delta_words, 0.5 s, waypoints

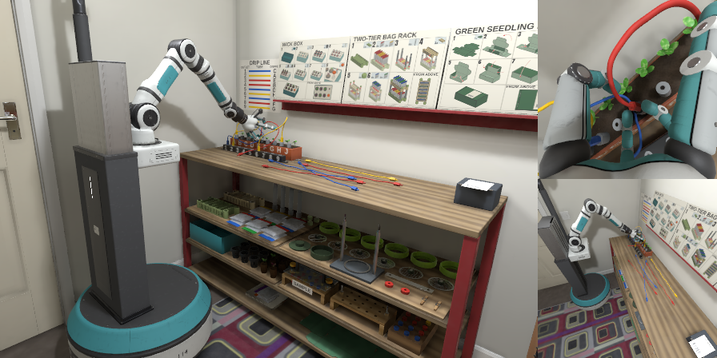R -28 275 1961, 69 54 48, -44 84 -32, 42, tips 0 -28 133, 112 -36 130, 18 24 133, -18 24 132, -110 -36 132. Base. Camera 1173, 1 27 96, 100 -2 0

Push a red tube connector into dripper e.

R left 12 up 10 near 9 tipaway 0 close 1t500500501i501500499m499500500r500499500l496499496 B500500500
